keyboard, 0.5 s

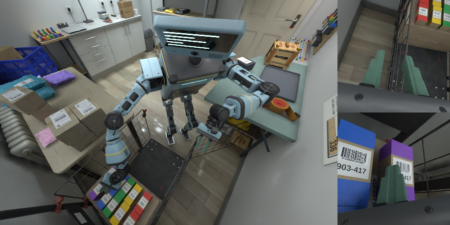R -433 877 101, -73 58 -36, -68 -68 27, 0. L 157 601 252, -39 73 -56, -82 0 57, 29. Base. Camera 1490, -1 77 64, 100 2 0

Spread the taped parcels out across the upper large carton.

R> d14 r17 s13
